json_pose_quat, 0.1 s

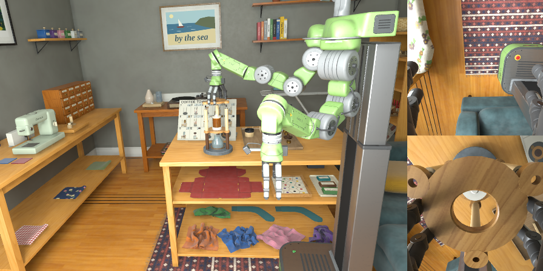R 584 -398 328, 0 0 -100, -46 -89 0, 111, tips 19 -65 148, 18 63 147, -18 57 148, -18 -57 148. L 326 476 218, 1 0 -100, 0 -100 0, 126, tips 18 74 147, 18 -74 147, -18 -74 147, -18 74 147. Base. Camera 394 1386 685, 15 -94 -31, -99 -14 -5
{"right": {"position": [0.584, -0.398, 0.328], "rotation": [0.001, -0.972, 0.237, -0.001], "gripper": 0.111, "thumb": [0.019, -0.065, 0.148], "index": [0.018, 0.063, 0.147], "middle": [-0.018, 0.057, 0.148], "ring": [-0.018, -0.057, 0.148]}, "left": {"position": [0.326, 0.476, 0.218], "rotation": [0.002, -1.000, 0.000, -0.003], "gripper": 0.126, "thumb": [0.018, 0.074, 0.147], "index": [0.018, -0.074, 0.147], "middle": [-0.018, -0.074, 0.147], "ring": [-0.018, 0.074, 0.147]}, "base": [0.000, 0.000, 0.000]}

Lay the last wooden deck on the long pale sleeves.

{"right": {"position": [0.584, -0.399, 0.328], "gripper": 0.096, "thumb": [0.017, -0.033, 0.150], "index": [0.019, 0.013, 0.145], "middle": [-0.017, 0.017, 0.146], "ring": [-0.017, -0.017, 0.145]}, "left": {"position": [0.325, 0.475, 0.218]}}
